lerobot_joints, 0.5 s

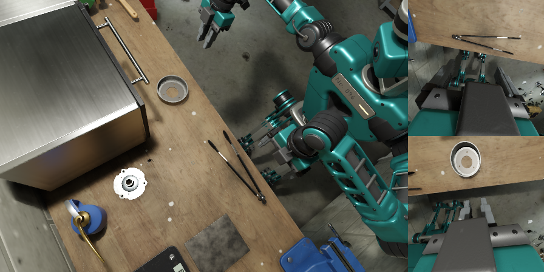R joints 15 90 15 118 -82 103 -154, 353 -403 176, 26 2 -97, 6 -100 -1, 24. L joints 105 17 -76 92 -75 107 -101, 409 25 198, 0 0 -100, 0 -100 0, 94. Torso joints 146. Camera 732 3 776, -31 -21 -93, -83 54 15
{"right_j1.pos": 15.2, "right_j2.pos": 89.9, "right_j3.pos": 14.8, "right_j4.pos": 118.3, "right_j5.pos": -81.7, "right_j6.pos": 102.8, "right_j7.pos": -153.6, "right_grip.pos": 26, "left_j1.pos": 104.6, "left_j2.pos": 16.9, "left_j3.pos": -76.0, "left_j4.pos": 91.5, "left_j5.pos": -74.8, "left_j6.pos": 107.3, "left_j7.pos": -101.3, "left_grip.pos": 100, "t1.pos": 145.9}

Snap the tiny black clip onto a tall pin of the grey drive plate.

{"right_j1.pos": 15.5, "right_j2.pos": 75.1, "right_j3.pos": 7.1, "right_j4.pos": 129.1, "right_j5.pos": -100.8, "right_j6.pos": 94.4, "right_j7.pos": -150.2, "right_grip.pos": 23, "left_j1.pos": 104.5, "left_j2.pos": 16.9, "left_j3.pos": -76.1, "left_j4.pos": 91.6, "left_j5.pos": -74.9, "left_j6.pos": 107.3, "left_j7.pos": -101.2, "left_grip.pos": 100, "t1.pos": 146.6}
